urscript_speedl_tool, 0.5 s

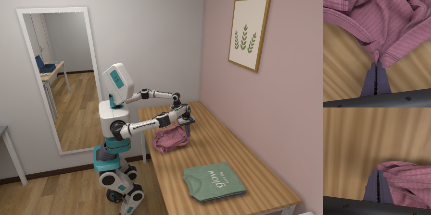R 198 947 1451, 14 99 4, -96 14 -23, 3. L 143 949 1675, 13 99 -1, -93 12 35, 3. Base. Camera 1050, -1 43 90, 100 3 0

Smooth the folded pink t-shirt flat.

speedl(in_tool([0.001, -0.047, 0.077, 0.08, 0.00, 0.00]), a=5) # right
rq_move(253) # right
speedl(in_tool([-0.030, -0.039, 0.076, 0.08, -0.06, 0.01]), a=5) # left
rq_move(250) # left
set_base([0.000, 0.000, 0.000])
